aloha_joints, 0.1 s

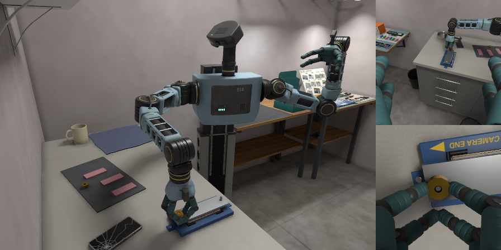R joints 90 41 -98 62 -86 83 98, 589 -315 920, -1 0 -100, -21 98 0, 20, tips 18 -18 130, 19 18 130, -19 5 126, -19 -5 126. L joints 22 64 56 121 -50 96 -88, 290 300 1330, 55 -78 -30, -81 -58 4, 112, tips 19 66 131, 19 -66 131, -19 -66 131, -19 66 131. Torso joints 692. Base. Camera 1184 -394 1440, -92 16 -35, 17 98 -1
[0.387, 1.117, 0.972, 2.115, -0.874, 1.671, -1.543, 1.00, 0.019, 0.066, 0.131, 0.019, -0.066, 0.131, -0.019, -0.066, 0.131, -0.019, 0.066, 0.131, 1.578, 0.714, -1.717, 1.076, -1.496, 1.450, 1.719, 0.18, 0.018, -0.018, 0.130, 0.019, 0.018, 0.130, -0.019, 0.005, 0.126, -0.019, -0.005, 0.126, 0.692, 0.000, 0.000, 0.000]

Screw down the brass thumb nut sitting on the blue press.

[0.387, 1.116, 0.972, 2.115, -0.874, 1.672, -1.544, 1.00, 0.019, 0.066, 0.131, 0.019, -0.066, 0.131, -0.019, -0.066, 0.131, -0.019, 0.066, 0.131, 1.586, 0.734, -1.728, 1.076, -1.495, 1.448, 2.336, 0.04, 0.018, 0.004, 0.120, 0.018, -0.016, 0.111, -0.019, -0.015, 0.113, -0.019, 0.015, 0.113, 0.692, 0.000, 0.000, 0.000]
